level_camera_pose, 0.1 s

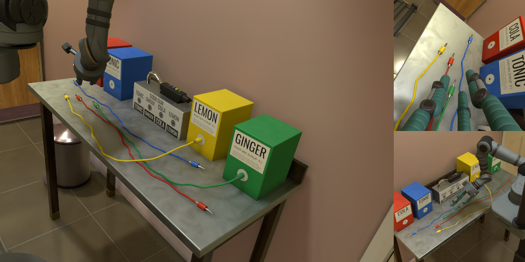R -352 461 1147, -31 61 73, -25 -79 56, 34. Camera 605, 7 47 88, 99 -15 0
R412615537469561573475421556034

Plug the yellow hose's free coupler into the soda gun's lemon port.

R401621543458557570470418549034
